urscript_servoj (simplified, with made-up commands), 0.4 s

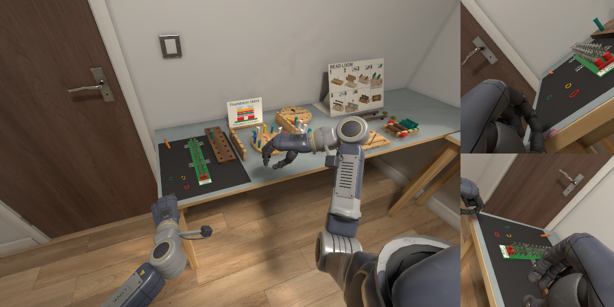R joints 42 41 -8 93 67 -106 -48, 493 -293 172, 22 27 -94, 60 72 35, 14, tips 15 32 124, 21 62 126, 3 62 125, -13 62 122, -27 64 110. L joints 38 26 -92 96 -42 -60 75, 544 39 16, 59 0 -81, -81 0 -59, 0, tips 17 -40 106, 20 -51 108, 6 -44 68, -10 -42 60, -21 -40 54. Torso joints 467. Base. Camera 113 -28 597, 72 -24 -65, -32 -95 0
right: servoj([0.7389, 0.7155, -0.1406, 1.6225, 1.1740, -1.8537, -0.8447])
right: rq_move(217)
right: set_thumb([0.015, 0.032, 0.124])
right: set_index([0.021, 0.062, 0.126])
right: set_middle([0.003, 0.062, 0.125])
right: set_ring([-0.013, 0.062, 0.122])
right: set_little([-0.027, 0.064, 0.110])
left: servoj([0.6653, 0.4514, -1.6124, 1.6688, -0.7370, -1.0398, 1.3070])
left: rq_move(255)
left: set_thumb([0.017, -0.040, 0.106])
left: set_index([0.020, -0.051, 0.108])
left: set_middle([0.006, -0.044, 0.068])
left: set_ring([-0.010, -0.042, 0.060])
left: set_little([-0.021, -0.040, 0.054])
set_torso([0.467])
set_base([0.000, 0.000, 0.0000])

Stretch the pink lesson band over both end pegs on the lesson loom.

right: set_thumb([0.015, 0.033, 0.124])
right: set_index([0.021, 0.061, 0.126])
right: set_middle([0.003, 0.061, 0.125])
right: set_little([-0.027, 0.063, 0.109])
left: servoj([0.7687, 0.3906, -1.7626, 1.5556, -1.1696, -0.9752, 1.6294])
left: rq_move(240)
left: set_thumb([0.017, -0.032, 0.106])
left: set_index([0.019, -0.061, 0.108])
left: set_middle([0.007, -0.044, 0.072])
left: set_ring([-0.010, -0.042, 0.063])
left: set_little([-0.022, -0.039, 0.060])
set_base([0.000, 0.000, 0.0001])
